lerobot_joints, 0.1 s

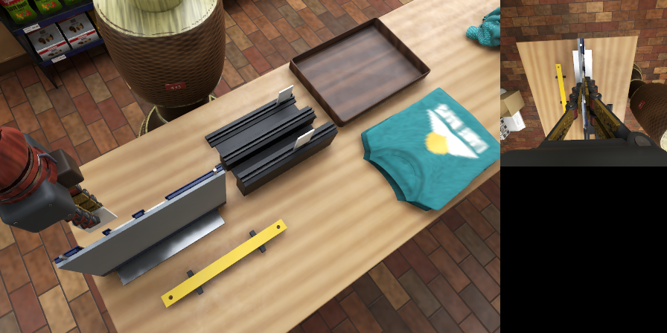R joints 13 22 16 76 1 67 -123, 667 -140 1135, -1 1 -100, -94 -35 0, 3. Torso joints 254. Camera 830 49 1627, -37 13 -92, 21 98 6
{"j1.pos": 12.8, "j2.pos": 21.7, "j3.pos": 16.3, "j4.pos": 75.6, "j5.pos": 0.6, "j6.pos": 66.7, "j7.pos": -123.5, "grip.pos": 2, "t1.pos": 253.6}

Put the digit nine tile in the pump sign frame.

{"j1.pos": 14.8, "j2.pos": 24.3, "j3.pos": 16.3, "j4.pos": 73.5, "j5.pos": 0.2, "j6.pos": 65.6, "j7.pos": -125.4, "grip.pos": 0, "t1.pos": 253.6}
